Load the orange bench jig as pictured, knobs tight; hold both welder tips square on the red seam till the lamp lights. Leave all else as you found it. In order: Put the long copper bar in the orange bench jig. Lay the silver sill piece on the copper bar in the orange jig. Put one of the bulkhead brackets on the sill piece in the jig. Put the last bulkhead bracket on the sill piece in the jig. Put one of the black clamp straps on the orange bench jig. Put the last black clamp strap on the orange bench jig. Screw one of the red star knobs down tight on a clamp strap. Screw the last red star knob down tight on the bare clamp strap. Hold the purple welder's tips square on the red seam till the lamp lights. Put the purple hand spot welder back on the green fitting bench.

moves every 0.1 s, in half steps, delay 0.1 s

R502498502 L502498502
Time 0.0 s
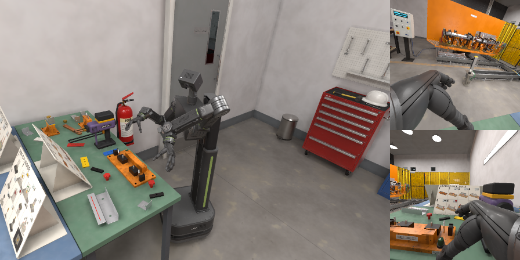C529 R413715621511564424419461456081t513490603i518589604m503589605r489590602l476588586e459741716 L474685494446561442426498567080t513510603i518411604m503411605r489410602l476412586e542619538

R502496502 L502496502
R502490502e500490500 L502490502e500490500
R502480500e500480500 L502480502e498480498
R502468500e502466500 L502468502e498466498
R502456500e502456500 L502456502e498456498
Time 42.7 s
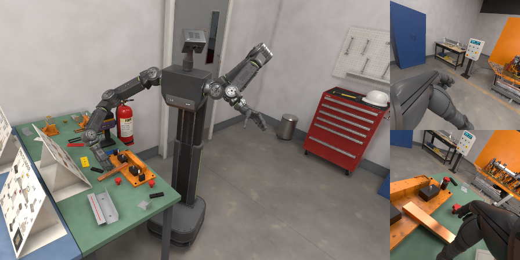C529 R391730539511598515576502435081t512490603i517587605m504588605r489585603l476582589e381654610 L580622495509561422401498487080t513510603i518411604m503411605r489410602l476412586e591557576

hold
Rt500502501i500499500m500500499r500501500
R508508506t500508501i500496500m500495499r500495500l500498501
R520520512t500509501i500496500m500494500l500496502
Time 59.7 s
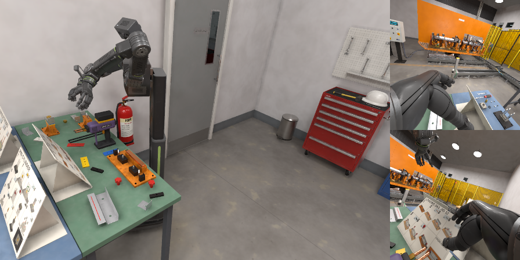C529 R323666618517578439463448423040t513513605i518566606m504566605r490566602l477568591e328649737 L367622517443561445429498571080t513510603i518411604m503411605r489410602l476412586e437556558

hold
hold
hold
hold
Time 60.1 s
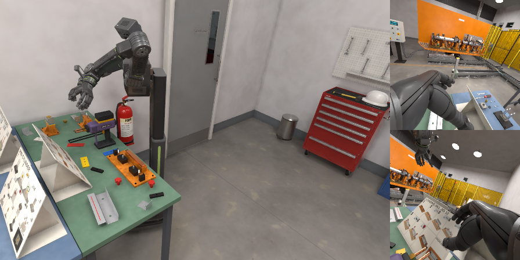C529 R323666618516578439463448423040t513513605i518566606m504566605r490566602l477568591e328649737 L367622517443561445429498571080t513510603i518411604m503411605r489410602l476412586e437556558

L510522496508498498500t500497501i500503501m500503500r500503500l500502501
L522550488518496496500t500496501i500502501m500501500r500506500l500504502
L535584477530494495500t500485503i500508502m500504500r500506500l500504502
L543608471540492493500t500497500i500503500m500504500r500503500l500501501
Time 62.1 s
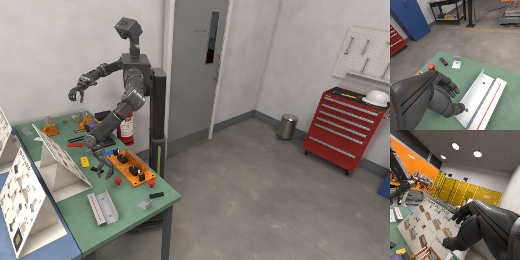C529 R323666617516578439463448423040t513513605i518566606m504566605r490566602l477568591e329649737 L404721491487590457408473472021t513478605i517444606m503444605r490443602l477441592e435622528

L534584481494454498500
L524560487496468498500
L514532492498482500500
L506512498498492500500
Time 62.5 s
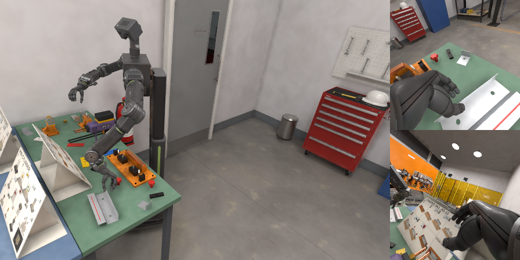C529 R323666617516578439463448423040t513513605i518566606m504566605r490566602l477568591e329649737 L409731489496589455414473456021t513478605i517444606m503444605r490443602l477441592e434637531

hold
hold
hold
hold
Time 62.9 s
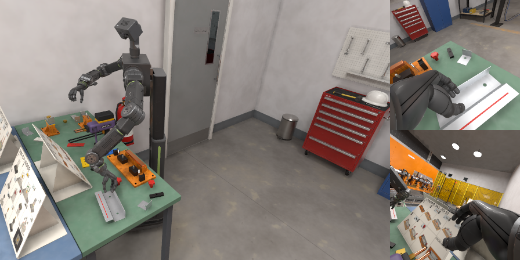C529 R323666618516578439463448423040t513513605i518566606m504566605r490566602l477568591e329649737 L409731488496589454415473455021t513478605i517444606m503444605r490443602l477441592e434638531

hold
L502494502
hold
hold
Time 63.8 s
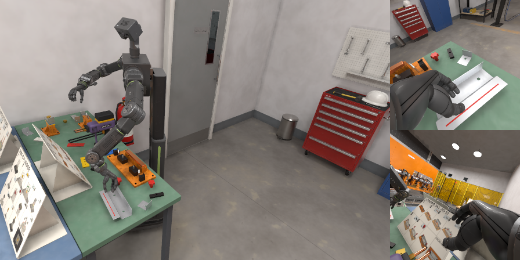C529 R323666617517578439463448423040t513513605i518566606m504566605r490566602l477568591e329649737 L414731489497589454415473454021t513478605i517444606m503444605r490443602l477441592e435635530

L592504512500494502500
L580516512
L556530509500496500500
L528544507
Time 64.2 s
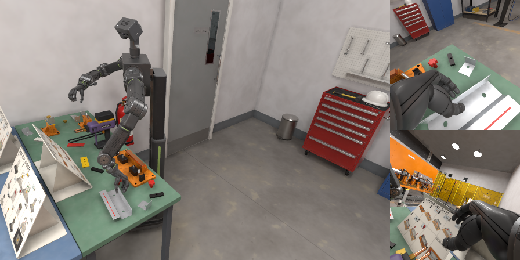C529 R324666618516578439463448423040t513513605i518566606m504566605r490566602l477568591e329649737 L426735491497589454417472452021t513478605i517444606m503444605r490443602l477441592e437630530

L512552504
L504552504
L502544504
L502528504
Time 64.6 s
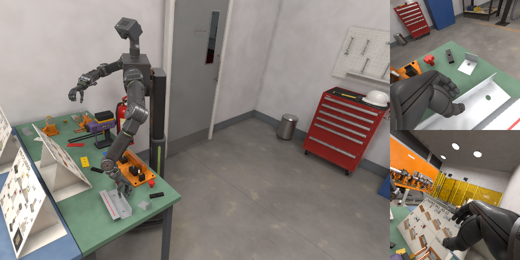C529 R323666617517578439463448423040t513513605i518566606m504566605r490566602l477568591e329649737 L427743491498589454417473451021t513478605i517444606m503444605r490443602l477441592e437639532

hold
hold
hold
Lt500496500i500504500m500503500r500503500l500503500
Lt500494500i500506500m500505500r500505500l500505500
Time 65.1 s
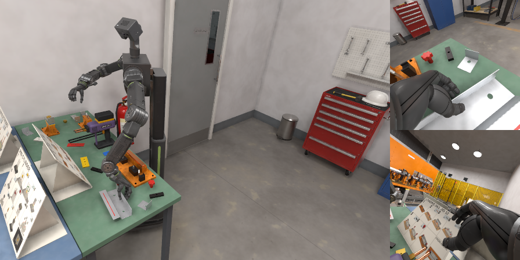C529 R323666618517578439463448423040t513513605i518566606m504566605r490566602l477568591e329649737 L427745491498589454417473452018t513476605i517446606m503445605r490444602l477443592e437641533

Lt500494500i500506500m500505500r500505500l500505500
Lt500494500i500507500m500505500r500505500l500505500
Lt500494500i500507500m500505500r500505500l500505500
Lt500494500i500507500m500505500r500505500l500506500
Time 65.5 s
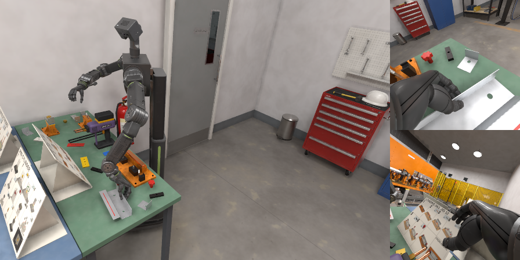C529 R323666618517578439463448423040t513513605i518566606m504566605r490566602l477568591e329649737 L427745491498589454417473452006t513470605i518452606m503451605r490450602l477448592e437641533

Lt500494499i500506499m500505499r500505500l500506500
Lt500498499m500506500r500505500l500506500
Lt500494498i500505498m500501499r500508500l500508500
Lt501487495i499508497m500501499
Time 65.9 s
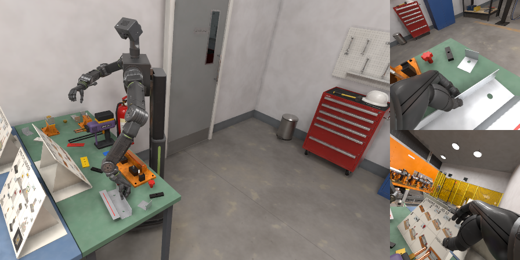C529 R323666618516578439463448423040t513513605i518566606m504566605r490566602l477568591e329649737 L427745491498589454417473452000t513468605i518456606m503455606r489456603l477455592e437641533

Lt502480492i499511496m500502498r500505499
Lt502479491i499511496m500503498r501505498
L500496502
L502480502
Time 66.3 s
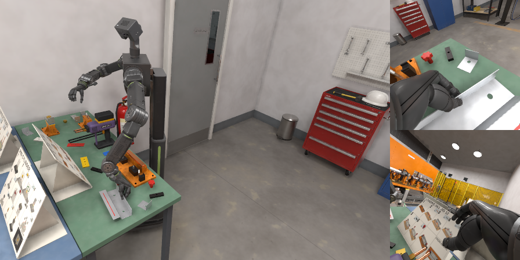C529 R323666617517578439463448423040t513513605i518566606m504566605r490566602l477568591e329649737 L427745491498589454417473452000t513467604i518457606m503456604r489457603l477459592e437641533

L502460502t502480492
L502440502i498511495r501506497
L500434504
L502436504
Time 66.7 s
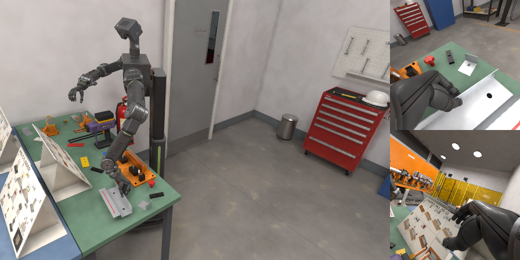C529 R323666617517578439463448423040t513513605i518566606m504566605r490566602l477568591e329649737 L427736491498589454417473452000t512466604i517456606m503456604r489458603l477460592e438633530

L502448504
L502466504
hold
hold
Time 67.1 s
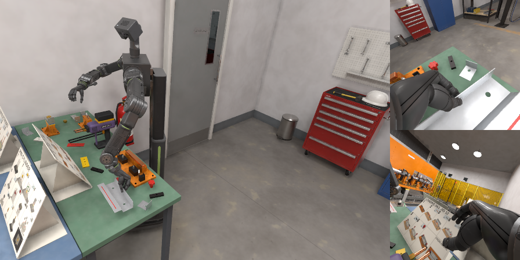C529 R323666617517578439463448423040t513513605i518566606m504566605r490566602l477568591e329649737 L427731491498589454417473452000t512466604i516455606m503456604r489458603l477460592e437626529

hold
L500490512498488502500
L497486524498476502500
L493482538498460500500
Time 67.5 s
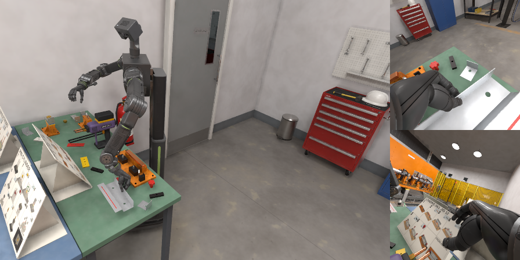C529 R323666617517578439463448423040t513513605i518566606m504566605r490566602l477568591e329649737 L427730493502589454421473445000t512466604i516455606m503456604r489458603l477460592e437625529

L493480546498450500500
L491478552500442500500
L493478552500440500500
L491478550500438500500
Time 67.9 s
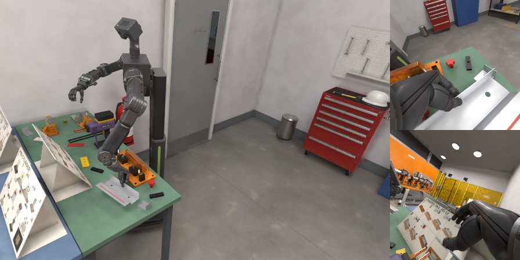C529 R323666617517578439463448423040t513513605i518566606m504566605r490566602l477568591e329649737 L426727500516589456440473424000t512466604i516455606m503456604r489458603l477460592e437623529

L493480548498438500500
L491480548498438500500
L493480546498438500500t502482493i500513495r502506497
L493480546500440500500
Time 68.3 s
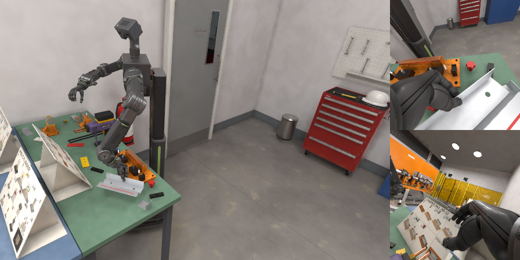C529 R323666617517578439463448423040t513513605i518566606m504566605r490566602l477568591e329649737 L425725508531588465471473408000t512466604i516455606m503456604r489458603l477460592e436621528

L495480544500440498500
L495480544500438498500
L495480544498438498500
L495480544498438500500
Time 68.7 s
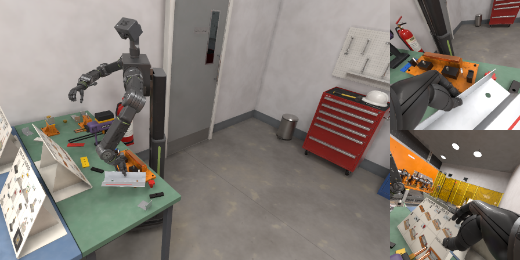C529 R323666617517578439463448423040t513513605i518566606m504566605r490566602l477568591e329649737 L424722516542588478505474404000t513467605i517456606m503456604r489458603l477460592e436617528

L495480546498438500500
L495480546498438500500t501481492m500501500
L495480546500438498500
L495480544500438498500
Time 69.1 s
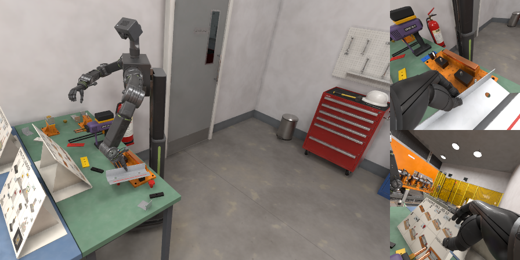C529 R323666617517578439463448423040t513513605i518566606m504566605r490566602l477568591e329649737 L423719524548588494539473412000t512467605i517456606m503455604r489458603l477460592e435611528

L493482544500438498500
L493484544498438498500
L493486544498438498500
L493488542498438498500
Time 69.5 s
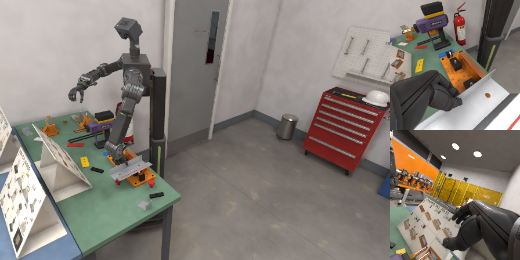C529 R323666617517578439463448423040t513513605i518566606m504566605r490566602l477568591e329649737 L421717531547587512568473432000t512466605i517456606m503455605r489458603l477460592e434605528

L491492542498440498500
L491494540500440498500
L489494538500440498500
L489496538500438498500
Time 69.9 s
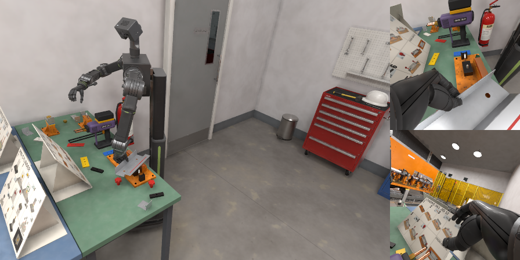C529 R323666617517578439463448423040t513513605i518566606m504566605r490566602l477568591e329649737 L419716538540587528588472461000t512466605i517456606m503455605r489458603l477460592e436602529

L489498536498438498500
L487500536498440498500
L487502534500440498500
L487502534500440498500
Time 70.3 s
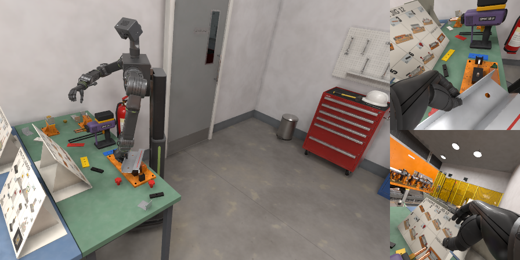C529 R323666617517578439463448423040t513513605i518566606m504566605r490566602l477568591e329649737 L416717545526587542596471499000t512466605i517456606m503455605r489458603l477460592e440601530

L487504534500440498500
L487504534500440498500
L489504534500440498500
L491506530500446498500
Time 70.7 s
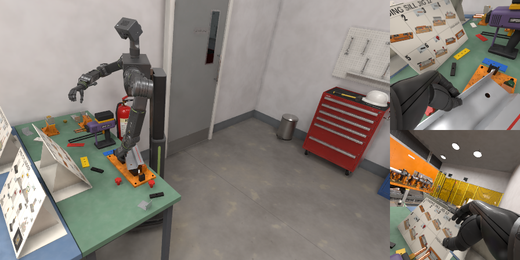C529 R323666617517578439463448423040t513513605i518566606m504566605r490566602l477568591e329649737 L413718549512587548591471529000t512466605i517456606m503455605r489458603l477460592e448603533

L493510526498454498500
L493520526500466500500
L493530524502480500500
L494530518
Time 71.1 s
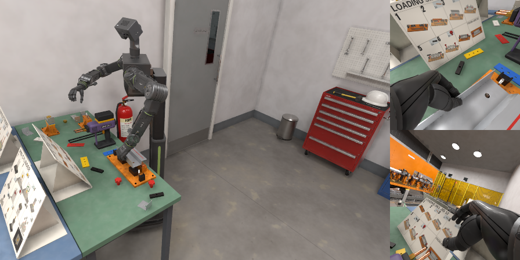C529 R324666618516578439464448423040t513513605i518566606m504566605r490566602l477568591e328649737 L412723554501587549582471550000t512466605i517456606m503455605r489458603l477460592e464611541

L496518508502496500500
hold
hold
Lt502482493m501502499
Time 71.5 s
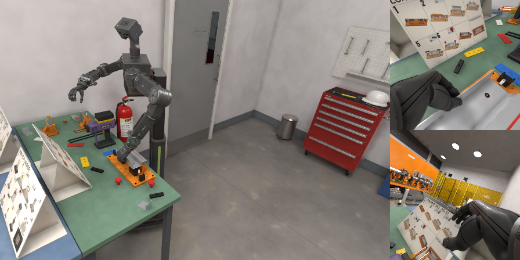C529 R323666617517578439463448423040t513513605i518566606m504566605r490566602l477568591e328649737 L411725554501587550581471550000t512466605i517456606m503455605r489458603l477460592e466615542

L502496504
L500500506502500500500
L498504506504498500500
L496506506506496502500e474504479
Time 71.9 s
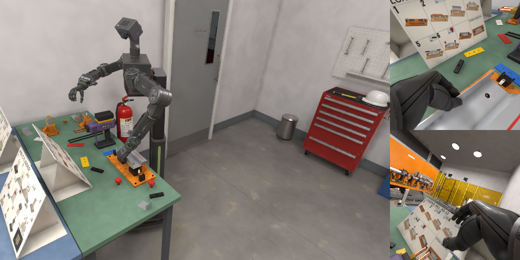C529 R324666617516578439463448423040t513513605i518566606m504566605r490566602l477568591e328649737 L411725554500586551581470550000t512467605i517456606m504455605r489458603l477460592e465616541

L496508506
L500508504
L502510506502498500500
L502510504
